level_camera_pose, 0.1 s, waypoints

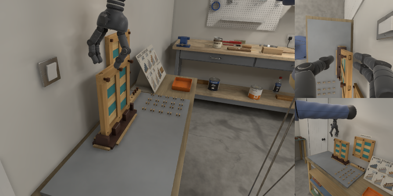R -141 219 707, -18 97 -13, -94 -13 32, 57, tips 0 -41 177, 15 39 178, -15 39 178. Base. Camera 637, 2 46 89, 100 -4 0
R465555427482597487406487532057t500500500i500500500m500500500 B500500500

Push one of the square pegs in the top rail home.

R462557427497600498404497529057
